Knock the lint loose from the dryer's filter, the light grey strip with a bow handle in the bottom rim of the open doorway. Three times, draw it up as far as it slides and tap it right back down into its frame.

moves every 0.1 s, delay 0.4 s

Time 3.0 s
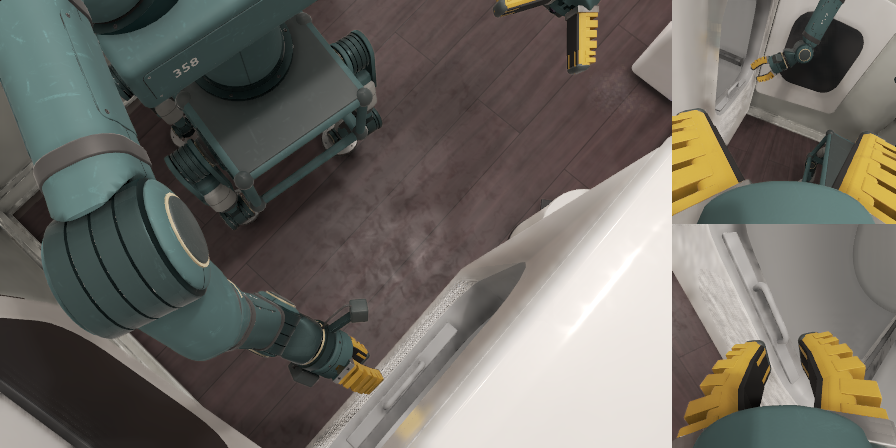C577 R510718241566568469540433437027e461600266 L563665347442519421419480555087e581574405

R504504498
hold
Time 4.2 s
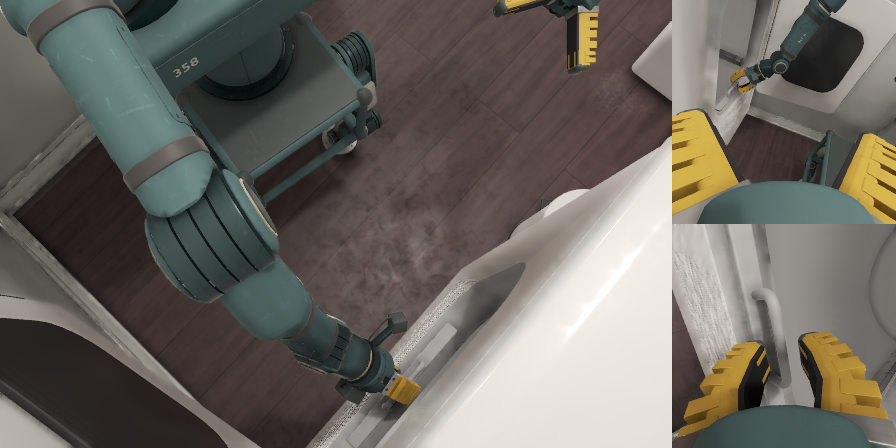C577 R525735235562572468554432451027e471621274 L563665347442519421419480555087e581574405

R502502499500500500473
hold
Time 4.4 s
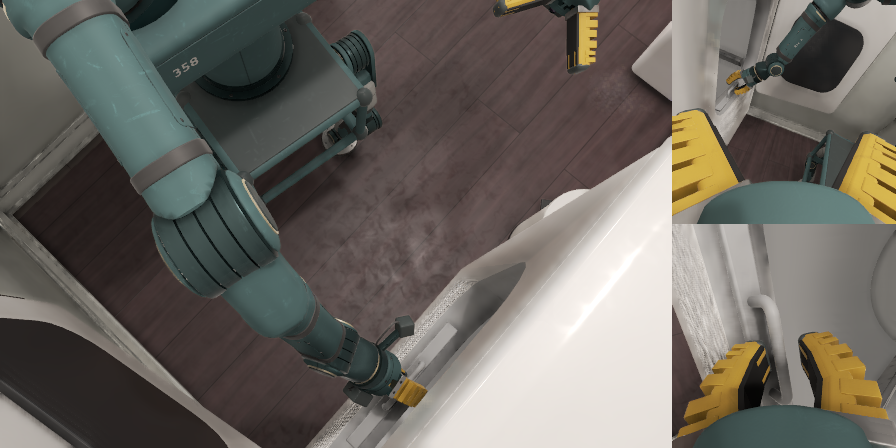C577 R527738234562572468554432451027e471626275 L563665348442519421419480555087e581574405

hold
hold
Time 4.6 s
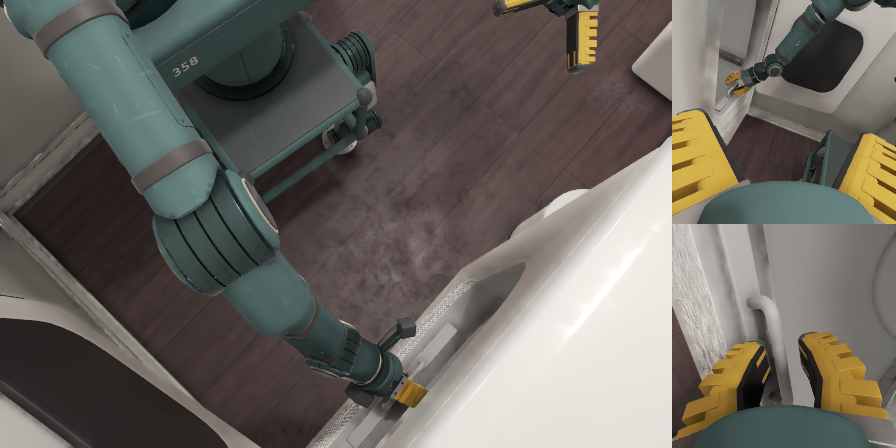C577 R527738234562572468554432451027e471628276 L563665348442519421419481555087e581574405

hold
hold
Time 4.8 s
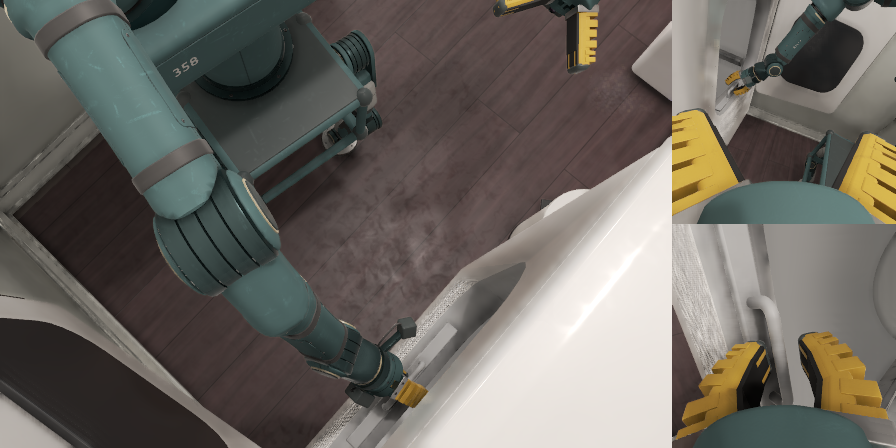C577 R527738234561573469555432451027e471627276 L563665348442519421419480555087e581574405

hold
hold
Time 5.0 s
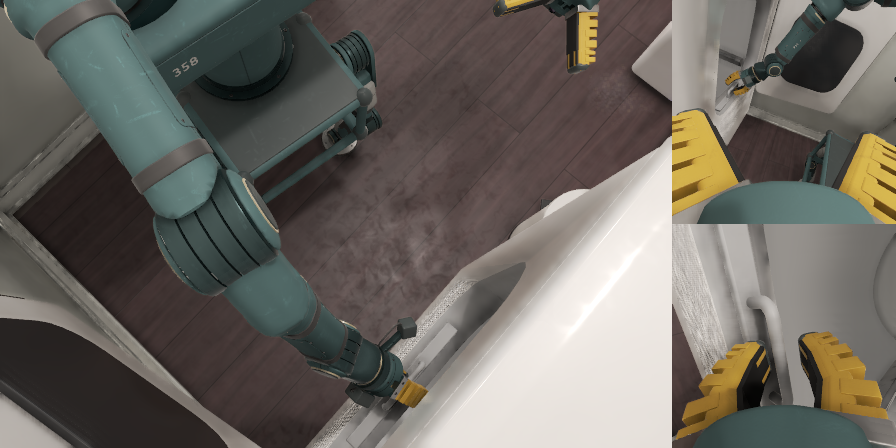C577 R527738234561573469555433451026e471627276 L563665348442519421419480555087e581574405

hold
hold
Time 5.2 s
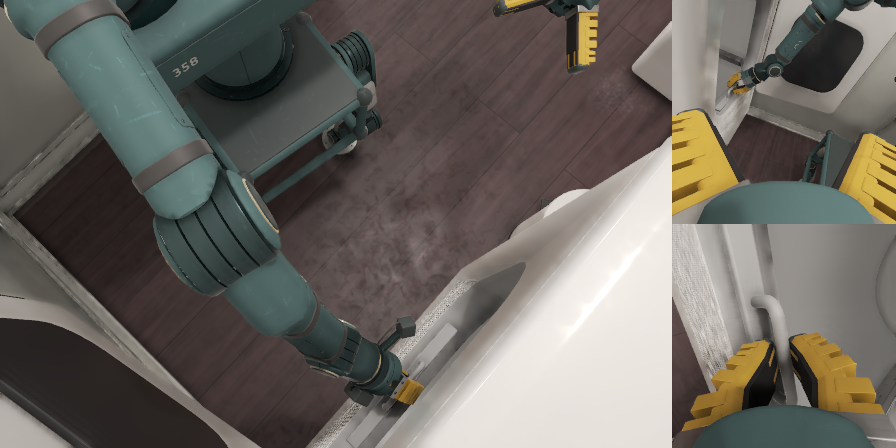C577 R527739234561573469555433450006e471628276 L563665348442519421419480555087e581574405

R502477498
R502453499
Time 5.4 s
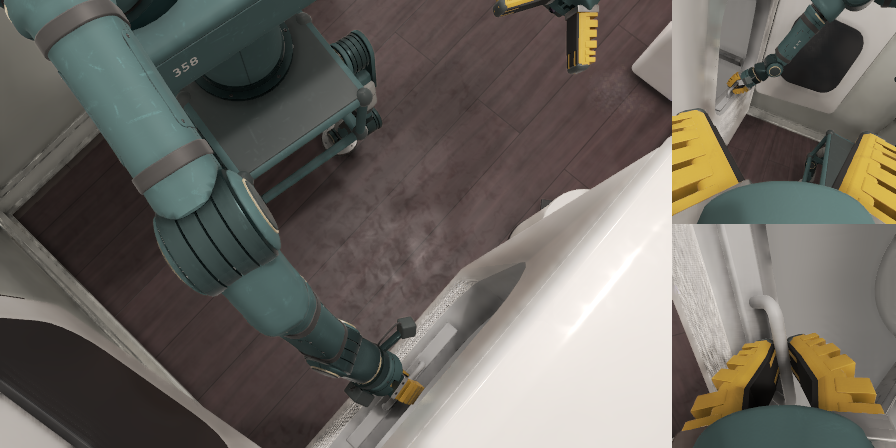C577 R527739234561573469555433450006e471628276 L563665348442519421419480555087e581574405

R502438499
R502438499e500438493
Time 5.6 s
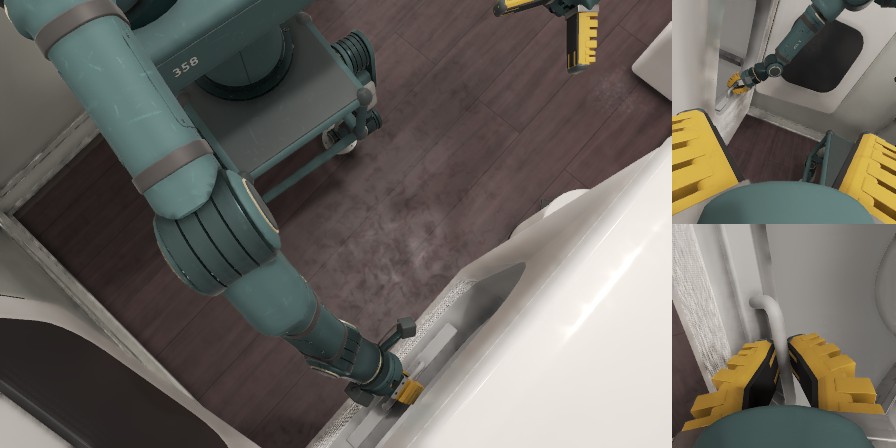C577 R527739234561573469555433450006e471628276 L563665348442519421419480555087e581574405

R502439498e497441496
R502442498
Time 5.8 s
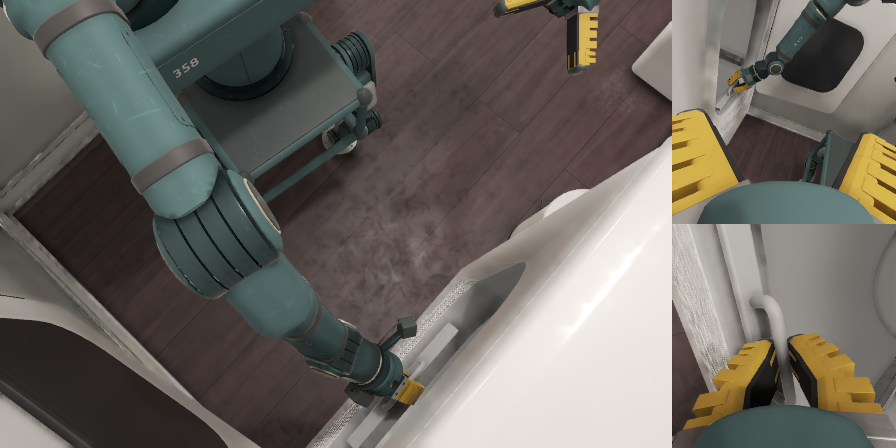C577 R527734234561573469555433450006e471625275 L564665347442519421419480555087e581574405

R502454499
R502471499
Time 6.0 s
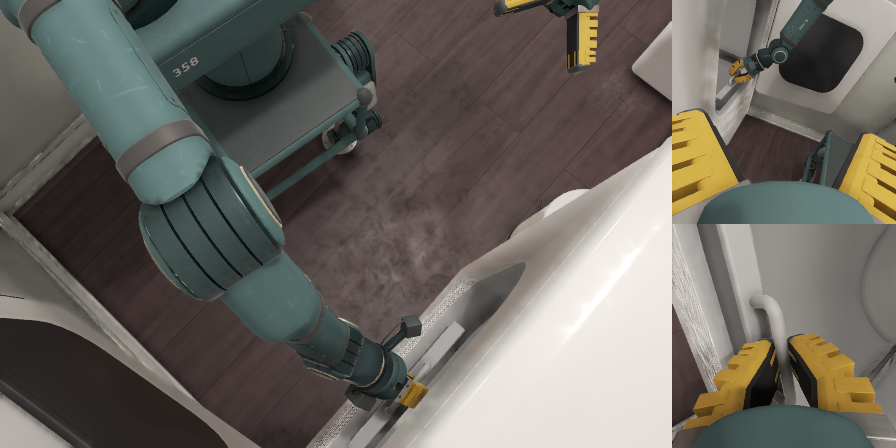C577 R527721234561573469555433450006e473611273 L563665348442519421419480555087e581574405

R502487499
hold
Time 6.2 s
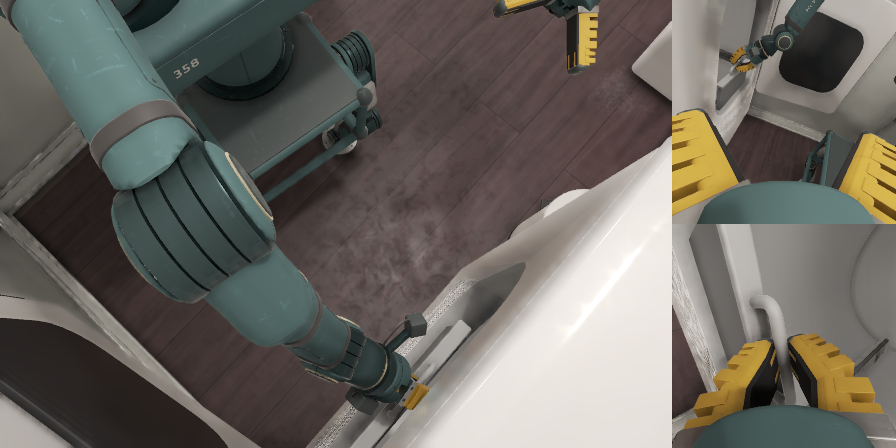C577 R527710234561573469555433450006e472599272 L563665347442519421419480555087e581574405

hold
R502514498
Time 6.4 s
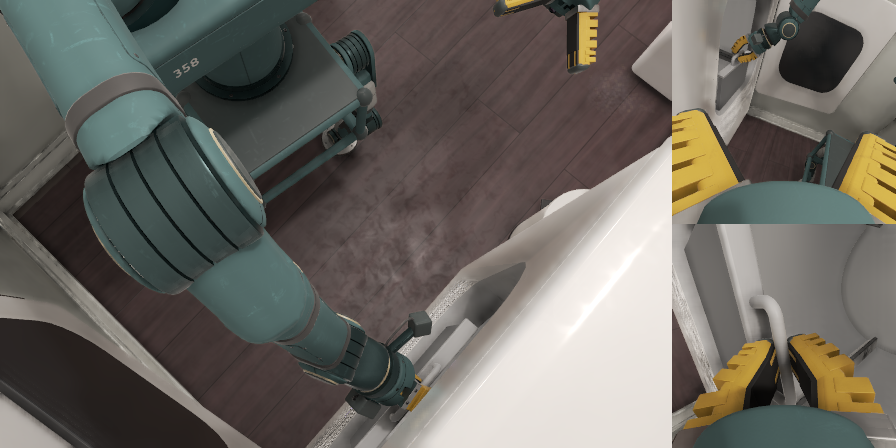C577 R527702234561573469555433450006e472590273 L563665348442519421419480555087e580574405

R502536498
R502553499e502553498 Le500499500
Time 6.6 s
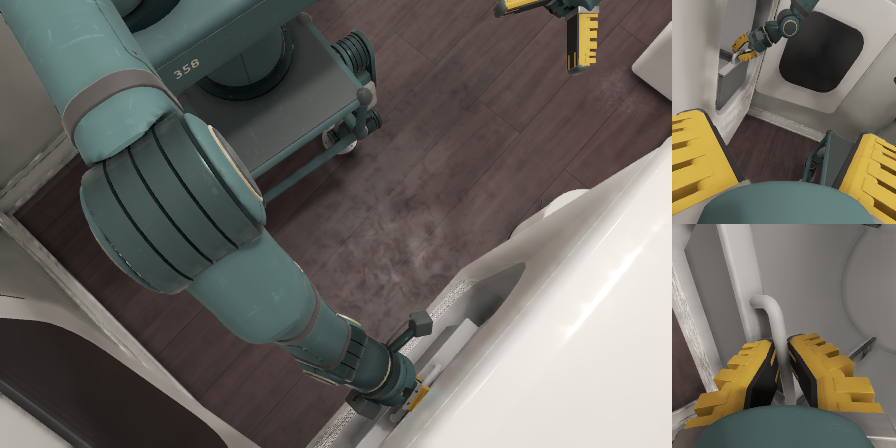C577 R527701234561573469555433450006e472588273 L564665347442519421419480555087e580574405

R502555499
R502554498
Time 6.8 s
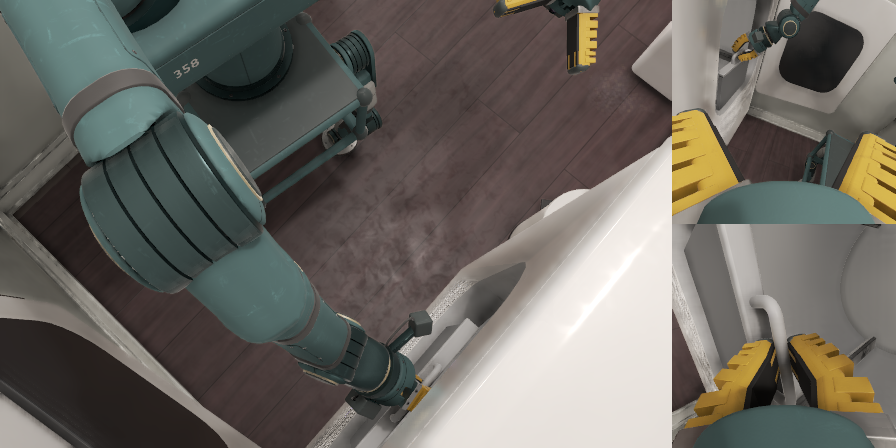C577 R527701234561573469555433450006e472588273 L563665347442519421419480555087e580574405

R502553499
R502541499
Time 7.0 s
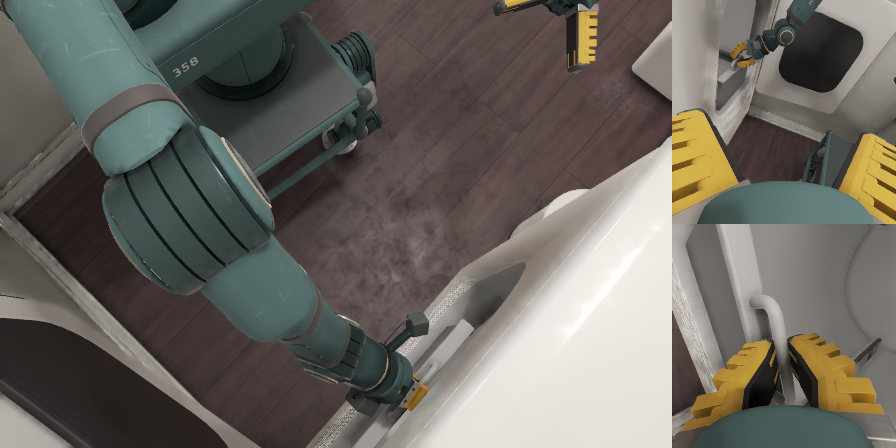C577 R527711234561572469555432451006e473595273 L563665348442519421419480555087e580574405

R501527499
R502515498
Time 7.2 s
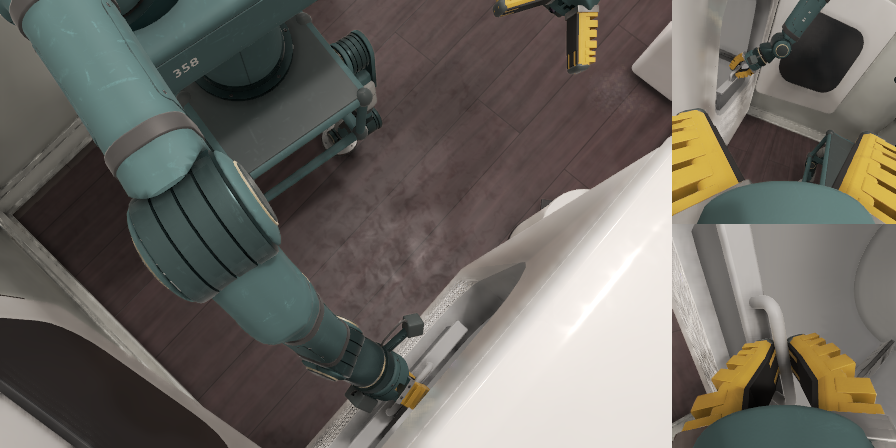C577 R527722234561572468554432451006e473606273 L563665348442519421419481555087e581574405

R502511498
R502508498
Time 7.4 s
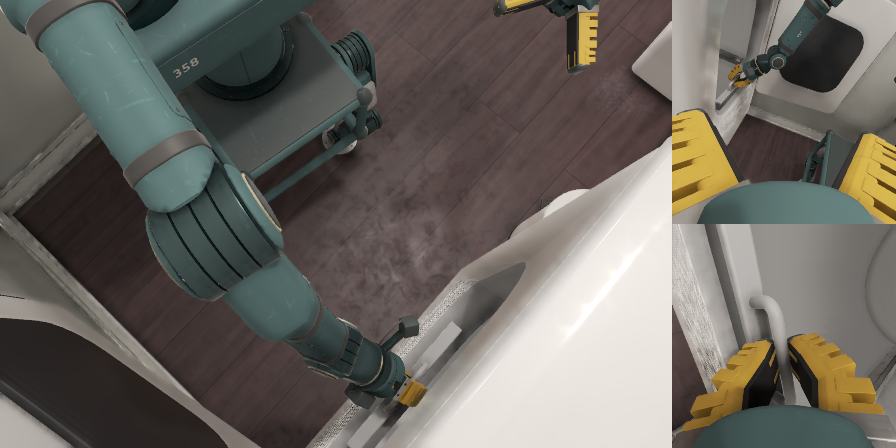C577 R527733234561572469555432451006e472618274 L563665348442519421419480555087e581574405

R502503498
R501483499
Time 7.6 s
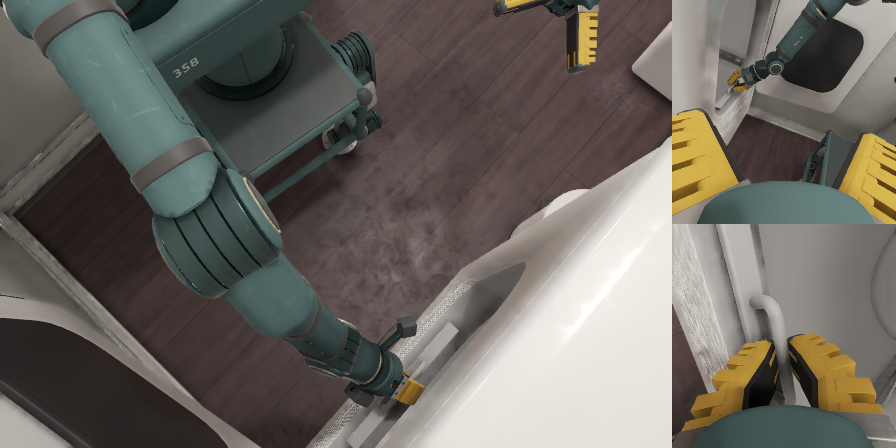C577 R527737234561572469554432451006e471624275 L563665348442519421419480555087e581574405

R502459499
R502440498e504437490
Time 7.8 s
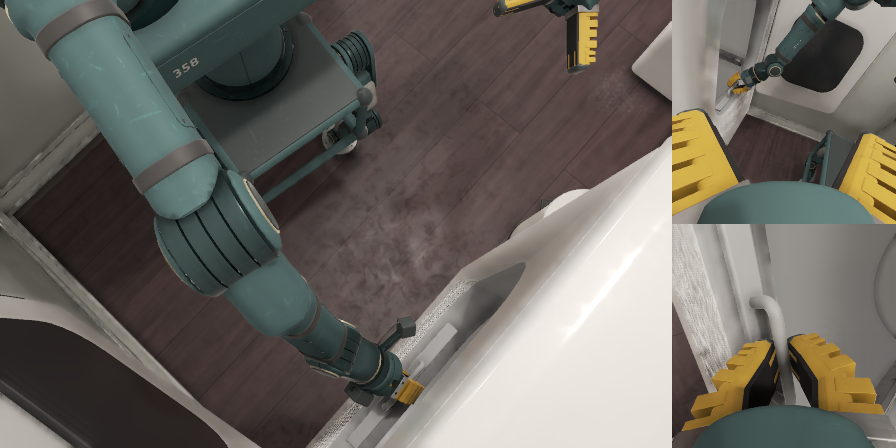C577 R527739234561572469555432451007e471627276 L563665348442519421419480555087e581574405

R502436498
R502439498
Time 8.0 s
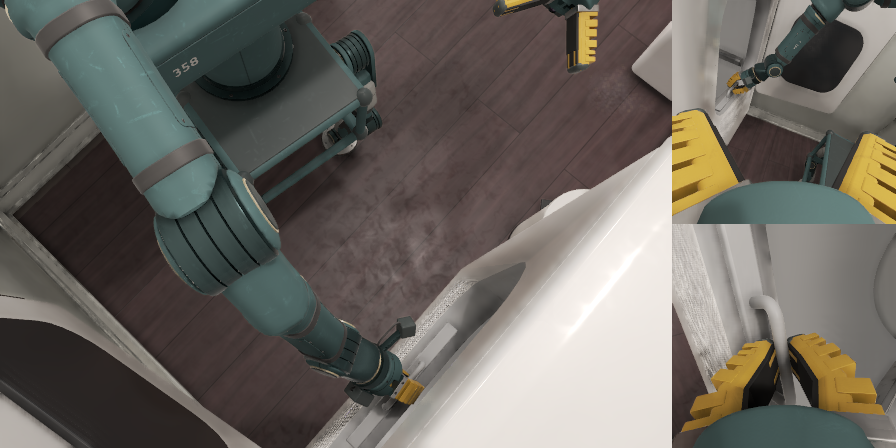C577 R527739234561572469555432451006e471628276 L563665348442519421419480555087e581574405

R502440498
R502453498
